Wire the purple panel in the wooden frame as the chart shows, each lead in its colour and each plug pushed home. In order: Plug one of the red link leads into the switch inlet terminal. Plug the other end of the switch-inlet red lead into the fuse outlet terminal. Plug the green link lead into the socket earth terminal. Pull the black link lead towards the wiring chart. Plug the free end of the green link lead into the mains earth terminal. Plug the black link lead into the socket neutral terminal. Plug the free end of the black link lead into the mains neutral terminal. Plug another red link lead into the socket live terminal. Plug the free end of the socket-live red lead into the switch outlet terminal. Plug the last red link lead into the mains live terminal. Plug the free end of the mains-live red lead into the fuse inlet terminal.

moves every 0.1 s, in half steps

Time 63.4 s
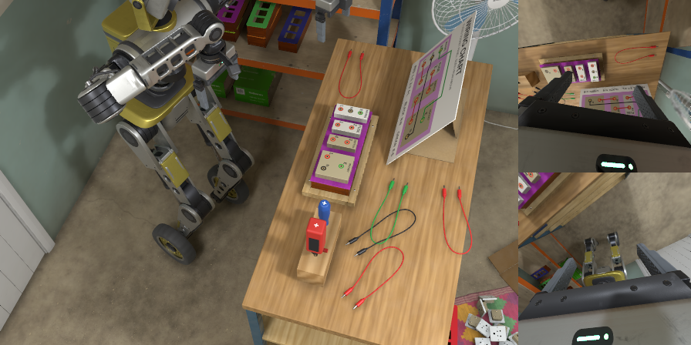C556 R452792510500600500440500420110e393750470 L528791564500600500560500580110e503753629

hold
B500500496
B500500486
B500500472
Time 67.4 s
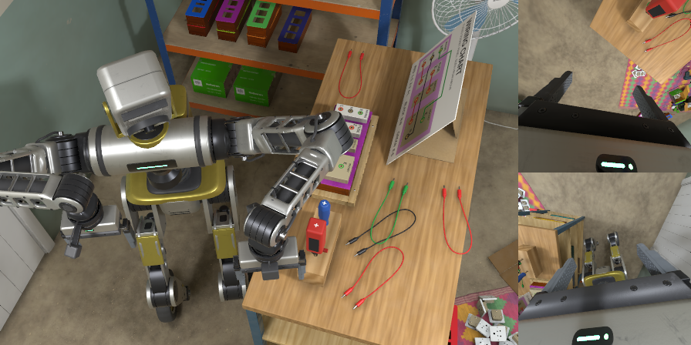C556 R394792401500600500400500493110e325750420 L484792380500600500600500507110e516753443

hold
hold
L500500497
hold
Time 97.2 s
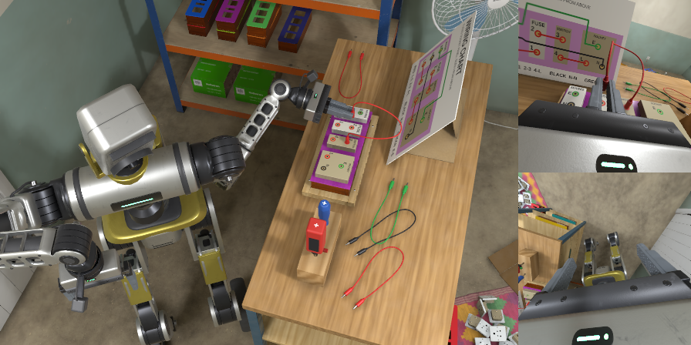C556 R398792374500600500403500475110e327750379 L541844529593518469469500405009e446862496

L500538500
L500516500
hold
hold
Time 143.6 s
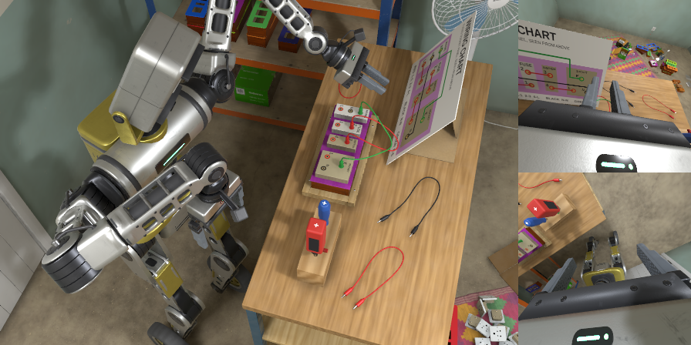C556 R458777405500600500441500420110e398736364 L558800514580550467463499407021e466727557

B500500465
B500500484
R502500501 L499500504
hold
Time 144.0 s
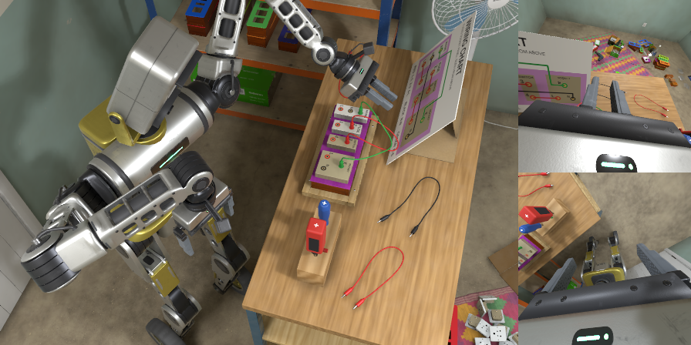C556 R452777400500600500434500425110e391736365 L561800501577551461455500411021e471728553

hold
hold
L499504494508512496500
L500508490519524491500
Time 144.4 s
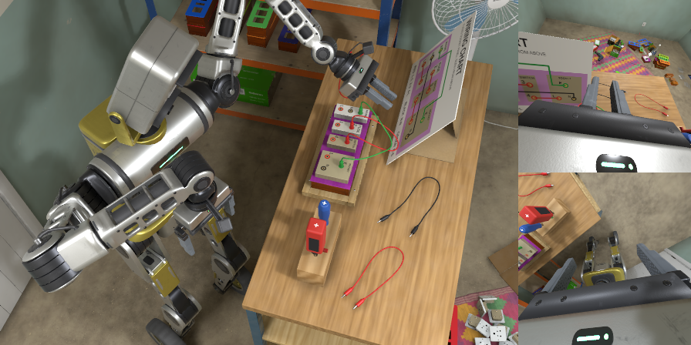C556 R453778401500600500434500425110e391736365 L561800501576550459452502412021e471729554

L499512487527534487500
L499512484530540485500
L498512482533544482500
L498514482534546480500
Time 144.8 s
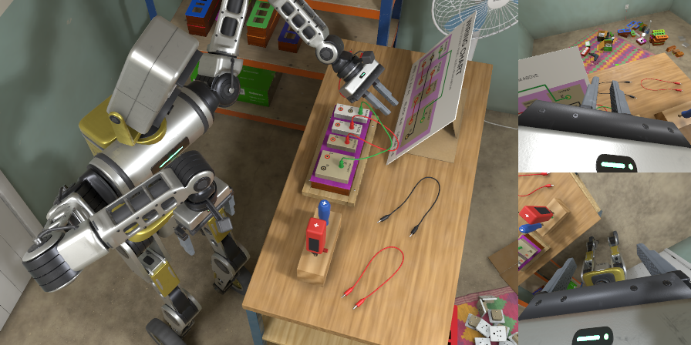C556 R453777401500600500434500425110e391736365 L561803498569552450431526433021e473735559

L498514482532546479500
L498512482532546476500
L498508482530548472500
L498506482530546472500
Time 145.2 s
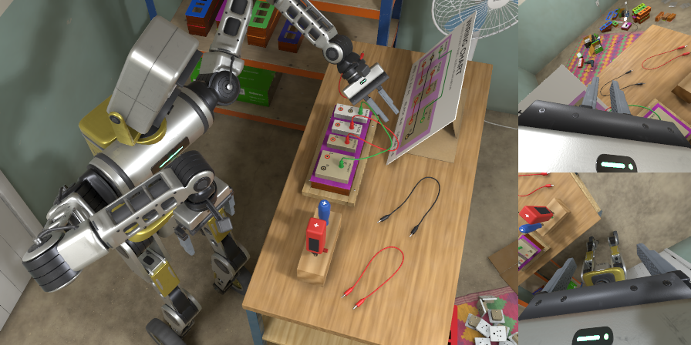C556 R453777401500600500434500425110e391736365 L561806494559554440420552470021e476748568

L498502482528546471500
L498502482527546470500
L498500482525546469500
L500500483525544469500
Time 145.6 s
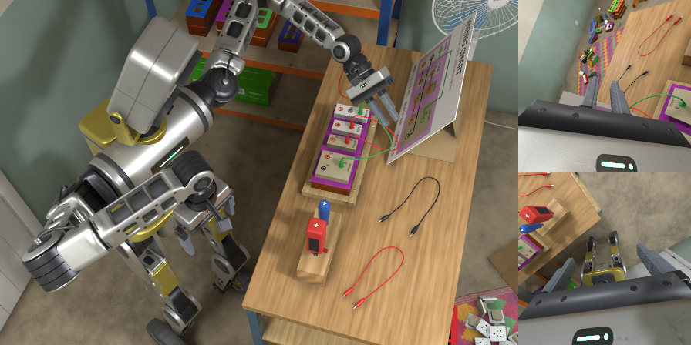C556 R453777401500600500434500425110e391736365 L560806490549555432431572509021e479762572

L498500482524544466500
L498500482523546465500
L498500482523546465500
L500502483521546464500
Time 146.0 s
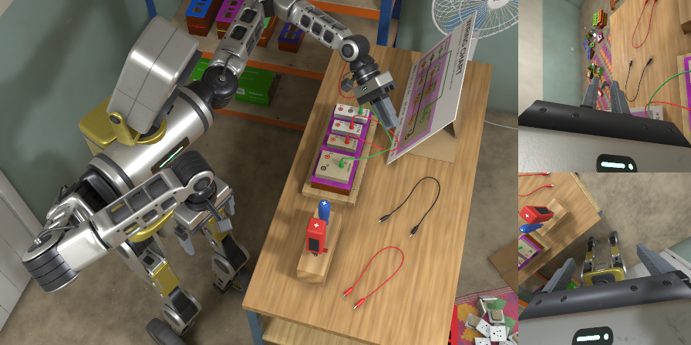C556 R453777401500600500434500425110e391736365 L560806486539556427461582542021e484770572

L499500484520546462500
L497500483518544464500
L498500482518544464500
L500500483518546461500
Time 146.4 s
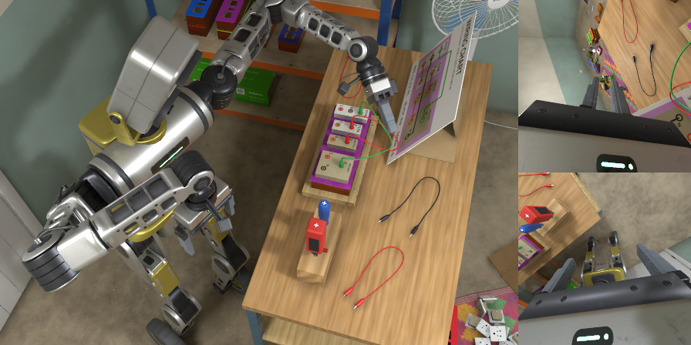C556 R453777401500600500434500425110e391736365 L560806482529558424501579561021e488774570

L499500484518546461500
L499500484515546462500
L498500482515546462500
L498500482514546463500
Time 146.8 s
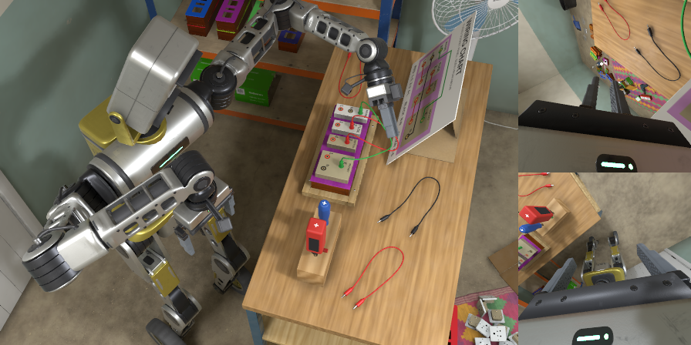C556 R453777401500600500434500425110e391736365 L560806478519560422545565561021e494777567

L500500483514546463500
L500500483512548462500
L497500483512548462500
L497500483511548464500
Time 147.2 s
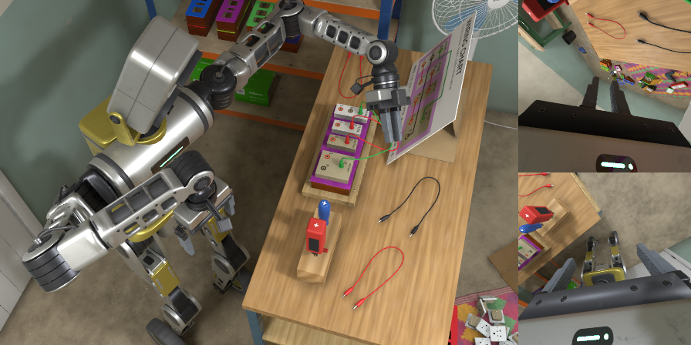C556 R453777401500600500434500425110e391736365 L559806475509564424580542544021e500780563

L500500483510548463500
L500500483508550464500
L498500482510550465500
L498500482510550465500
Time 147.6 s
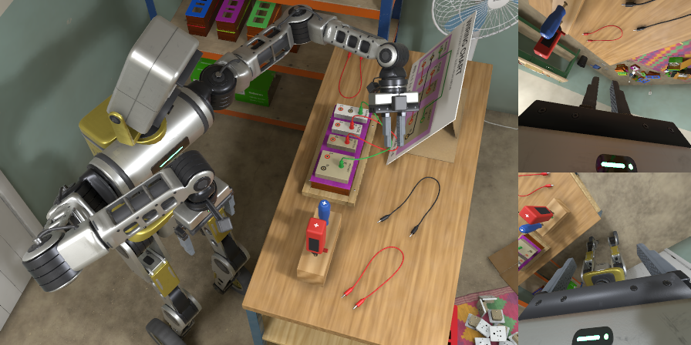C556 R453777401500600500434500425110e391736365 L559806471498568427598515512021e506782557

L500502483509550467500
L499506484508552469500
L497516483508552471500
L498528482510552475500
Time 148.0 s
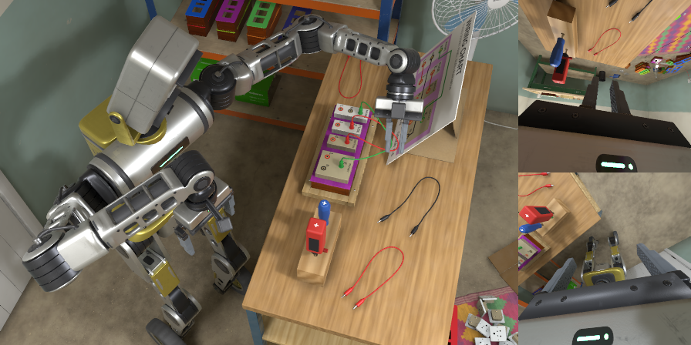C556 R453777401500600500434500425110e391736365 L559808467488575434596492473021e512784549

L498548482511550481500
L500570483512548487500
L499596484515546493500e526520447
L499614484518542498500e527520438
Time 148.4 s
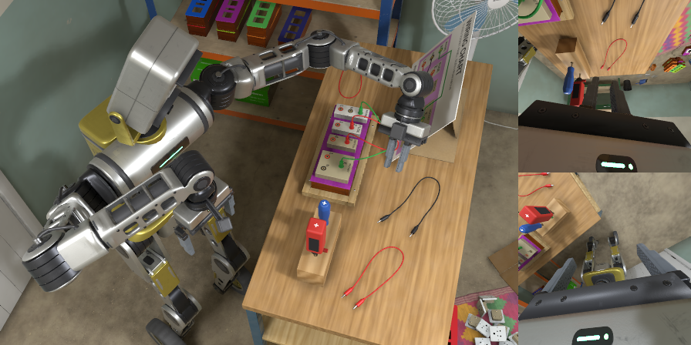C556 R453777401500600500434500425110e391735365 L559819464476581446581486443021e519788538

L499622484517538500500
L499622484516536502500
L499616487513530502500
L499606487512524501500
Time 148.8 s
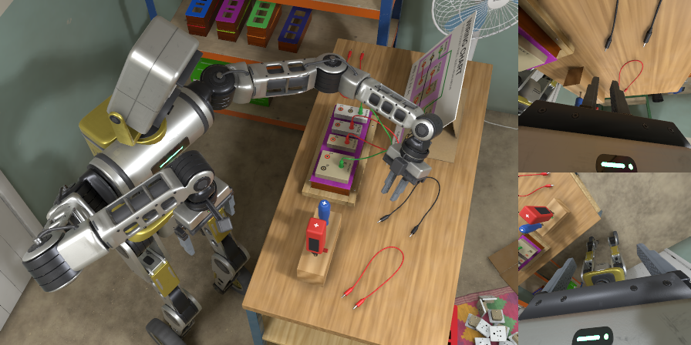C556 R453777401500600500434500425110e391736365 L558846460462586466561496421021e523795522

L500588493507516500500
L501564496504510501500
L500534500
hold
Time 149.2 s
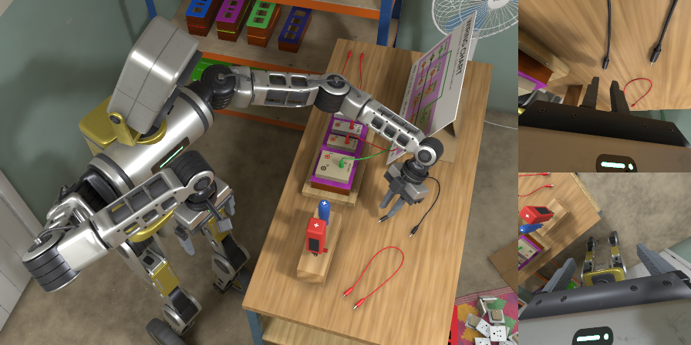C556 R453777401500600500434500425110e391736365 L558863459457587475552500414021e523801513

L500500500
hold
L500500500501500498500
L502502501504498491500
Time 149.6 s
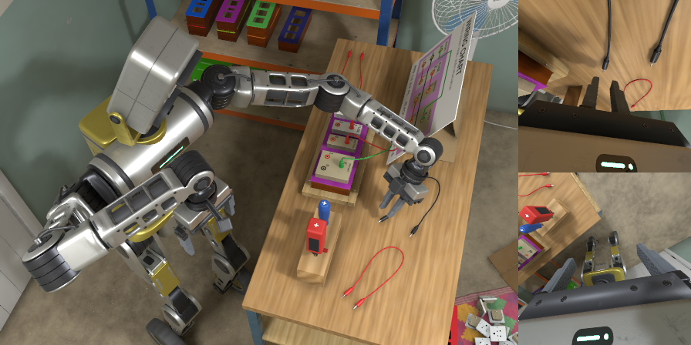C556 R453777401500600500434500425110e391736365 L558863459458587475552500414021e523801514

L502504501509494484500
L500504503514494481500
L500504503517492476500
L500504503518492471500e500482524
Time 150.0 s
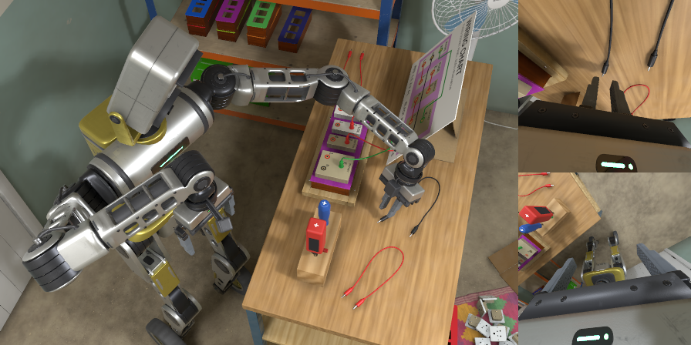C556 R453777401500600500434500425110e391736365 L558864459473595482556501417021e523799519

L500504503518492471500
L500504503520492472500
L500506503519492474500
L502512501516492477500
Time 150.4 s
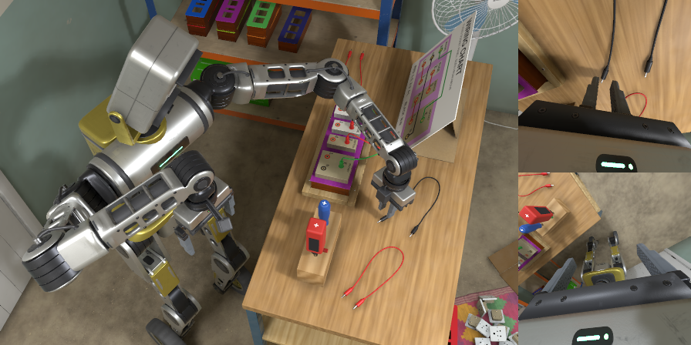C556 R453778401500600500434500425110e391735365 L558865460494600495561500420021e523797522

L502518504513494482500
L500524503508496489500
L499526502
L500522500501500498500
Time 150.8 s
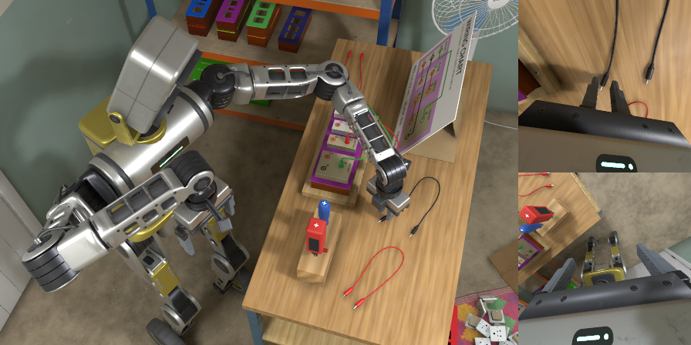C556 R453777401500600500434500425110e391735365 L559870461503600502563499423021e523798521

L500518500
hold
L500502500
hold
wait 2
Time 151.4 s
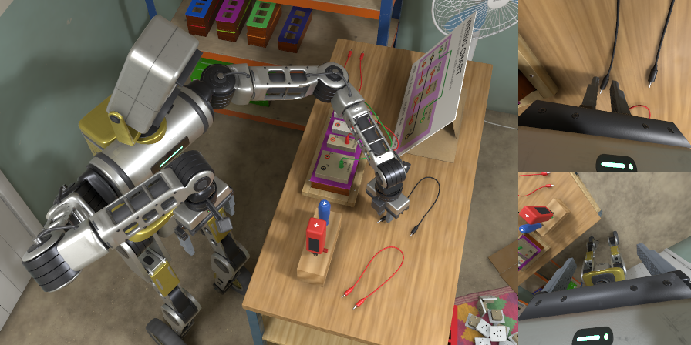C556 R453777401500600500434500425110e391735365 L559873461504600502563499423021e523799520

hold
hold
L499500502
hold
L500500500
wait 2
L500504500
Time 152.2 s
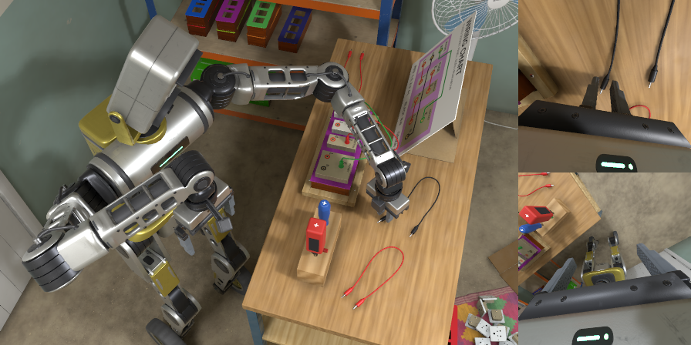C556 R453777401500600500434500425110e391735365 L559872461504600502563499423021e523799521

L500508500
hold
hold
hold
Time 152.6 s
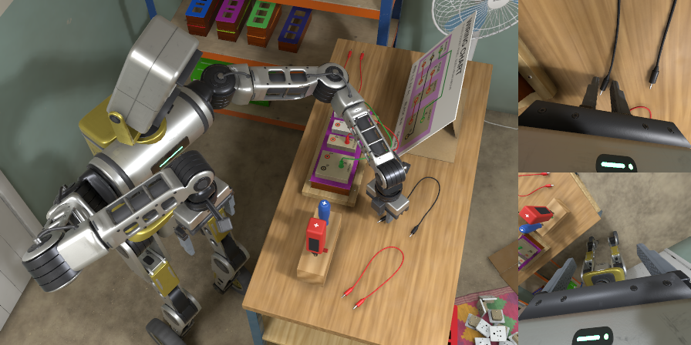C556 R453777401500600500434500425110e391735365 L559874461504600502563499423021e523799520

L500500500500500500478
hold
hold
hold
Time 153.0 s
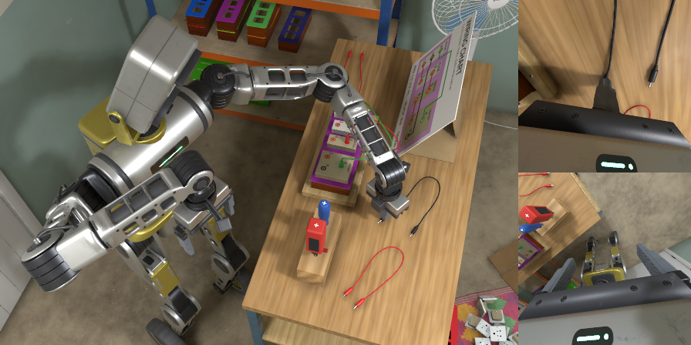C556 R453777401500600500434500425110e391735365 L559873461504600502563499423000e523799520

L499494502501500498500
L499474502501500496500
L497452500495502487500e501472526
L493440500492506477500
